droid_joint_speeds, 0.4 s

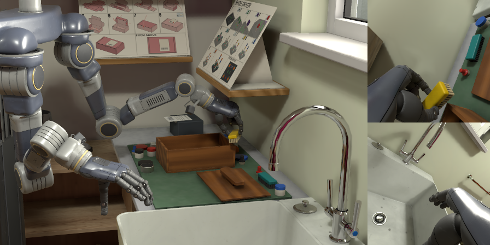R joints -87 11 138 130 36 -83 -46, 385 -327 991, 34 -1 -94, 94 1 34, 96, tips 15 -12 123, 21 106 124, 4 106 125, -13 107 122, -28 104 102. L joints 54 31 -45 94 16 -60 -17, 586 372 977, 29 31 -91, -96 16 -24, 13, tips 15 -27 124, 15 -67 125, 6 -44 65, -10 -41 58, -21 -40 53. Torso joints 646. Base. Camera 721 -1601 1557, -15 95 -27, 99 16 1

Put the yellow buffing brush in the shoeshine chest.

[0.00, 0.00, 0.00, 0.00, 0.00, 0.00, 0.00, 0.00, 0.000, 0.000, 0.000, 0.000, 0.000, 0.000, 0.000, 0.000, 0.000, 0.000, 0.000, 0.000, 0.000, 0.000, 0.000, 0.37, 0.06, -0.02, 0.03, 0.98, -0.13, -1.02, 0.99, 0.000, 0.000, 0.000, 0.000, 0.000, 0.000, 0.000, -0.003, -0.008, 0.000, -0.002, -0.003, -0.001, -0.003, -0.003, 0.000, 0.000, 0.000, 0.000]
